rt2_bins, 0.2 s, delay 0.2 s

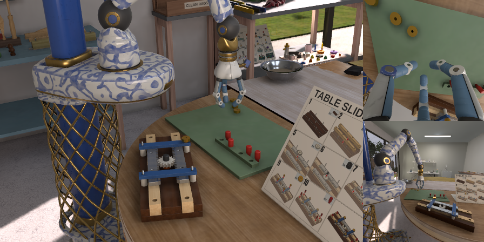R 427 81 844, 0 -1 -100, 59 -81 1, 31, tips 0 -23 147, 20 11 146, -20 12 147. Base. Camera 937 -1207 1426, -43 80 -42, 89 45 -4

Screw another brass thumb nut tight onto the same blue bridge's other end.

0 128 147 120 128 127 158 200 128 128 128 128 128 128 128 128 128 128 128 128
